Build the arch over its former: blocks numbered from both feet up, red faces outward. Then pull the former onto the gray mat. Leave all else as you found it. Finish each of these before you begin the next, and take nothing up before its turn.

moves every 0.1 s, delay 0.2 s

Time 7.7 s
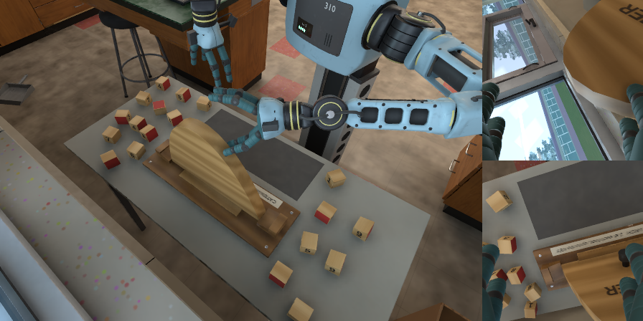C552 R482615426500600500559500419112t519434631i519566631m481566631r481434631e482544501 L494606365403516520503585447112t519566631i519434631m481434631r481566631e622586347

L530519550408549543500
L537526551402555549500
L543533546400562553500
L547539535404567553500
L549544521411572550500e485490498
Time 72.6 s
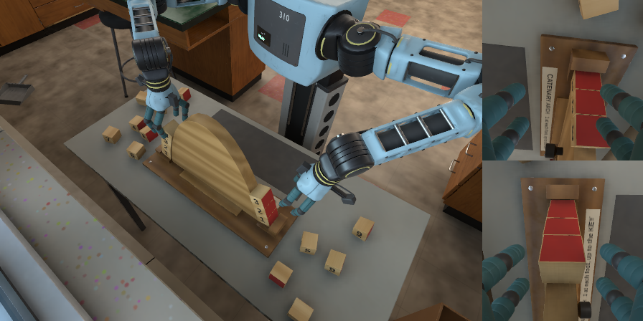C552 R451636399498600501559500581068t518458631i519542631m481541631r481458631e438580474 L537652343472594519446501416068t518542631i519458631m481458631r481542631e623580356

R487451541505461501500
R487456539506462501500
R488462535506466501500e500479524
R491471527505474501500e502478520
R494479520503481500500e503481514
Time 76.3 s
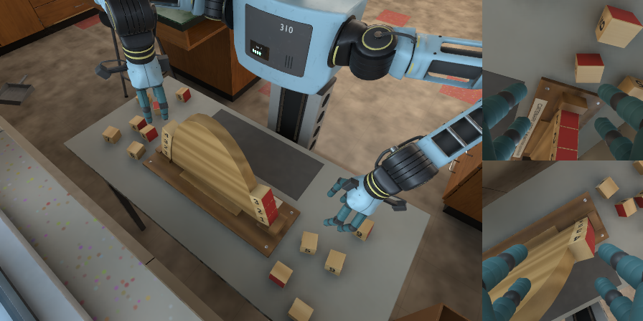C552 R449611384490599505457491590060t518463631i519538631m481538631r481462631e423570451 L560653332468594511470501405060t518538631i519462631m481462631r481538631e639581366

R474539539508457501500t500500501i500499500m500499500r500501500 L489522488t500498500i500503500m500503500r500497500
R473540541509455501500t500499500 L488524486t500501500i500499500m500499500r500501500
R472541542510454501500 L489523486499499500500
R472542542511454500500 L490521488
R473542543511454500500 L492517490
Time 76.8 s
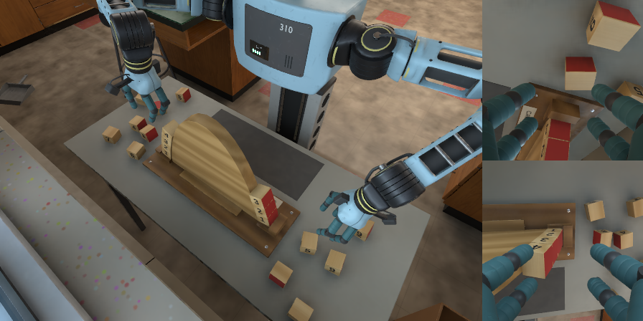C552 R439627399485599508415483551054t518464631i519535631m481534631r481465631e418579467 L556662327468594511470501405053t518535631i519466631m481466631r481534631e634585358

R473541542512454500500m500501500e501512541 L494513493
R473541542512455500500 L496509495
R472541542513455499500
R473541542513455499500 L499502499499500500500
R473542542514455498500
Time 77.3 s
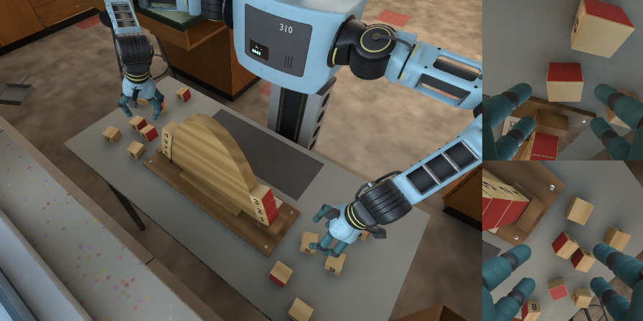C552 R427644416478597512403480485056t518464631i519536631m481536631r481464631e419585485 L553668323468594511471501404056t518536631i519464631m481464631r481536631e631588354

R473541541514455498500
R475539539514458498500
R477535535513462498500
R482527528511470499500
R487519520508479499500
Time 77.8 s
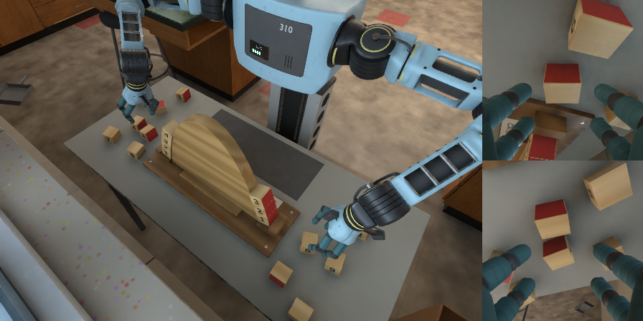C552 R415662433473595515432492427056t518464631i519536631m481536631r481464631e423590499 L552668323468594510471500404056t518536631i519464631m481464631r481536631e631588354

R493511512505488500500
R497505506
hold
hold
hold
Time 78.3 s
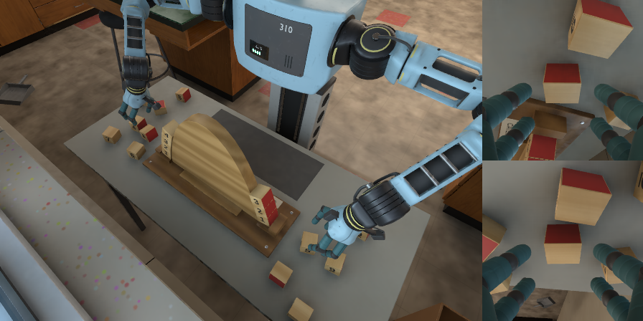C552 R411668439470594517452500412056t518464631i519536631m481536631r481464631e425591502 L552668322468594510471500404056t518536631i519464631m481464631r481536631e631588354

hold
hold
R501499500 L501499501
hold
hold
L501500500
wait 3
R499505502
R496511503
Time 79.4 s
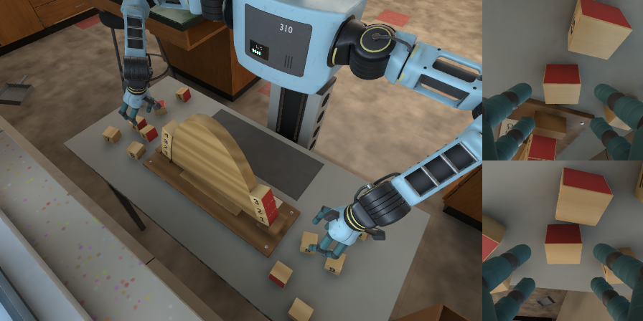C552 R411668439470594517452500412056t518464631i519536631m481536631r481464631e425591502 L553668322468594510471500404056t518536631i519464631m481464631r481536631e631588354

R493519504
R491525505499499500500
R491527506
R492526505
R495521504
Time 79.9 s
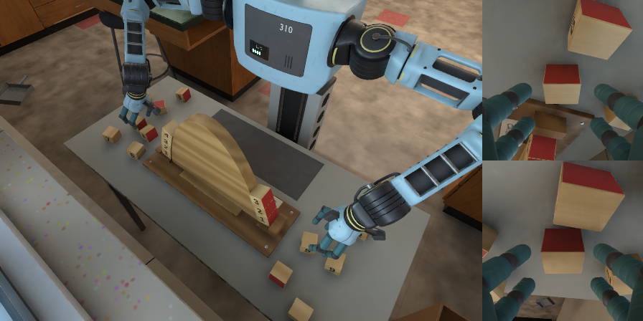C552 R408676441470594517452500412056t518464631i519536631m481536631r481464631e424592501 L553668322468594510471500404056t518536631i519464631m481464631r481536631e631588354

R498516502t500506500i500494500m500494500r500506500
R500510501t500512500i500488500m500488500r500512500
R500506501t500512500i500488500m500488500r500512500
Rt500512500i500488500m500488500r500512500
Rt500501499i500497499m500497499r500503499
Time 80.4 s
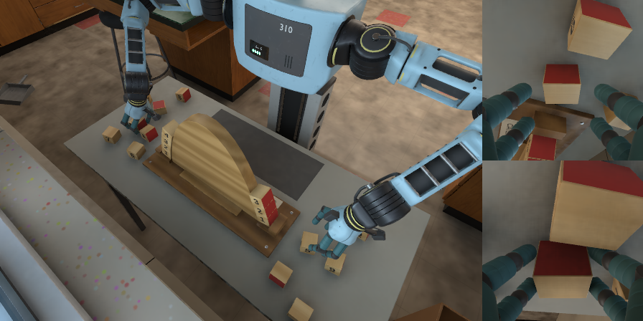C552 R407683441470594516453500412042t518472631i519529631m481529631r481471631e423593499 L553668322468594510471500404056t518536631i519464631m481464631r481536631e631588354

Rt500504499i500491498m500492498r500508498
Rt500507498i500486496m500486496r500513496
Rt500509498i500485496r500514496
hold
R501495501i500487497
R501486501 L500499501
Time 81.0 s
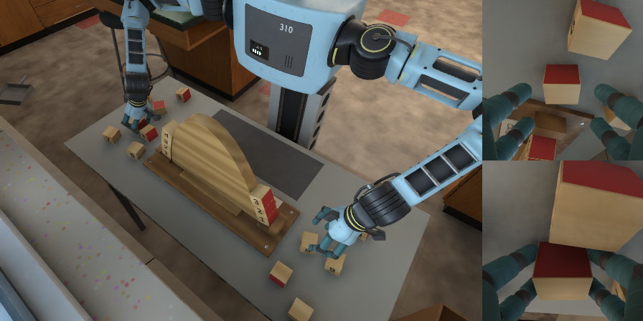C552 R407683441470594516453500412040t518472631i519528631m481528631r481472631e423593499 L553668322468594510471500404056t518536631i519464631m481464631r481536631e631588354

R501471500
R501455499
R506445492
R513440481499501499500
R521440469499502498500e491488484
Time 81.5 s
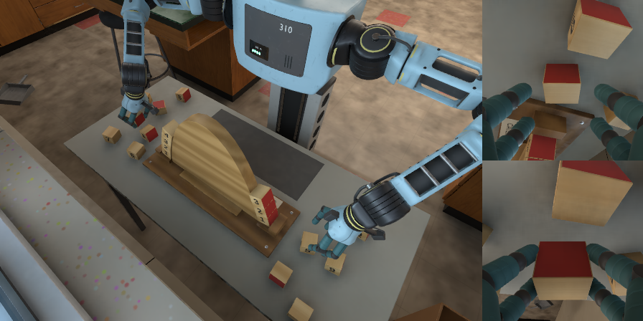C552 R407670441470594516453499412040t518472631i519528631m481528631r481472631e425591503 L552668322468594510471500404056t518536631i519464631m481464631r481536631e631588354

R526441461498502497500e487485471 Le499499499
R529442456498502496500
R531442454498502496500
R532442454498502496500
R532442454498502496500
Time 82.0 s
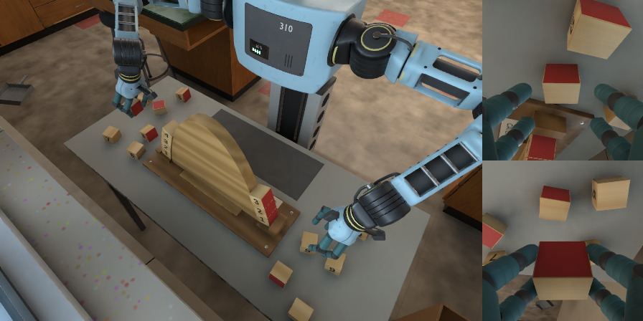C552 R417646425474596513450499413040t518472631i519528631m481528631r481472631e421585493 L552668322468594510471500404056t518536631i519464631m481464631r481536631e631588354

R532442454498502496500e495474448
R532442454497502496500
R533443453497502496500
R536446452497502496500e510465447
R540452451497502496500e516461446
